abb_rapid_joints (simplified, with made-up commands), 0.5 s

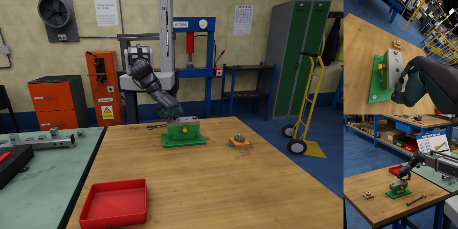R joints -19 87 87 32 -68 -63, 597 295 96, -1 -1 -100, 26 96 -1, 6, tips 19 27 104, 18 65 105, 7 32 70, -8 28 65, -17 31 56. Torso joints 709. Base. Camera 1295 414 394, -92 -15 -36, -15 99 -2
MoveAbsJ [-19.0,86.9,87.0,32.2,-68.2,-62.7], v10, fine, tool0;
g_MoveTo 6.1;
Set_thumb [18.5,27.4,104.0];
Set_index [18.2,64.8,104.7];
Set_middle [6.6,32.2,69.8];
Set_ring [-8.0,28.2,64.9];
Set_little [-16.6,30.5,56.0];
Set_torso [708.7];
Set_base [0.0,0.0,0.0];

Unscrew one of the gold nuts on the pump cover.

MoveAbsJ [-29.9,86.6,30.3,-13.3,-52.3,22.5], v500, fine, tool0;
g_MoveTo 5.0;
Set_thumb [18.4,29.6,104.1];
Set_index [17.5,64.8,105.4];
Set_middle [6.7,34.7,81.3];
Set_ring [-8.9,31.1,77.3];
Set_little [-17.1,31.8,68.6];
Set_base [0.1,-0.1,0.0];
